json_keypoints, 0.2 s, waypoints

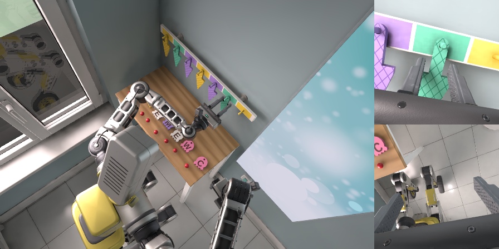R 330 -233 286, 0 0 -100, 0 -100 0, 110. L 593 96 273, 97 12 21, 12 -99 0, 36. Base. Camera 98 -226 1178, 29 32 -90, 84 -54 8
{"right": {"points": [330.0, -233.1, 406.3, 330.1, -168.0, 286.4, 330.0, -298.0, 286.3]}, "left": {"points": [476.9, 82.3, 248.2, 596.7, 68.7, 273.5, 589.9, 124.2, 273.5]}, "base": [0.0, 0.0, 0.000]}

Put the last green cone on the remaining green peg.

{"right": {"points": [329.8, -233.1, 406.5, 330.0, -168.0, 286.5, 329.8, -298.0, 286.5]}, "left": {"points": [476.4, 82.3, 249.3, 596.2, 68.8, 274.6, 589.5, 124.2, 274.5]}}
